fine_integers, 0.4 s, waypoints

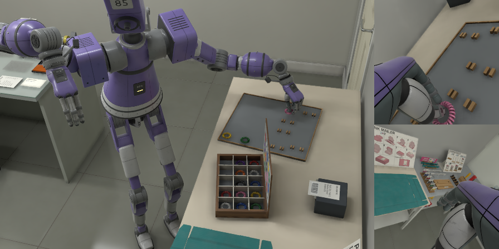R 431 -321 572, 0 0 -100, 100 0 0, 96, tips 15 -12 123, 21 106 124, 4 106 125, -13 107 122. L 243 661 53, 0 0 -100, -97 -23 0, 0, tips 15 -38 124, 16 -57 125, 6 -44 69, -10 -41 61. Base. Camera 1574 -434 1397, -71 30 -64, 43 90 -6
43071,-32096,57151,-22197,-22215,-14,9600,1494,-1203,12306,2111,10565,12424,395,10633,12532,-1255,10668,12163,24266,66098,5337,-24670,19434,8,0,1521,-3753,12373,1600,-5693,12483,632,-4406,6853,-989,-4126,6068,0,0,0

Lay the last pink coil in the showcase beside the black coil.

43065,-32100,57155,-22198,-22216,-14,9600,1492,-1200,12307,2112,10562,12425,393,10631,12533,-1256,10666,12164,26587,64283,11089,-24668,19439,10,5,1521,-3995,12300,1584,-5527,12396,626,-4378,6870,-990,-4161,6133,0,-1,0
